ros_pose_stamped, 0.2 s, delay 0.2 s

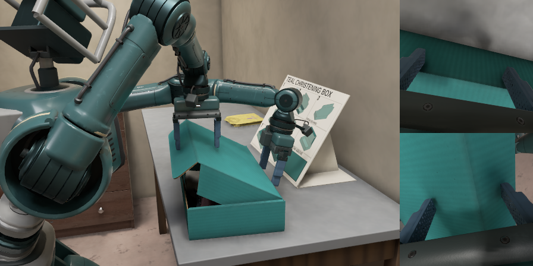R 357 72 177, -2 0 -100, -99 13 2, 90. L 550 57 73, -25 4 -97, -12 -99 -1, 107. Base. Camera 148 -862 497, 22 93 -29, 97 -24 -4
right_pose: {position: {x: 0.3566, y: 0.0719, z: 0.1765}, orientation: {x: 0.659, y: -0.752, z: -0.008, w: 0.006}}
right_gripper: {position: 0.0902}
left_pose: {position: {x: 0.5500, y: 0.0568, z: 0.0730}, orientation: {x: -0.990, y: 0.059, z: 0.126, w: 0.011}}
left_gripper: {position: 0.1074}
base: {forward: 0.0000, left: 0.0000, turn_left: 0.000}

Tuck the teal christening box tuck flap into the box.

right_pose: {position: {x: 0.3500, y: 0.0632, z: 0.1750}, orientation: {x: 0.656, y: -0.755, z: -0.007, w: 0.002}}
right_gripper: {position: 0.0901}
left_pose: {position: {x: 0.5501, y: 0.0569, z: 0.0729}, orientation: {x: -0.990, y: 0.059, z: 0.126, w: 0.010}}
base: {forward: 0.0000, left: 0.0001, turn_left: 0.000}
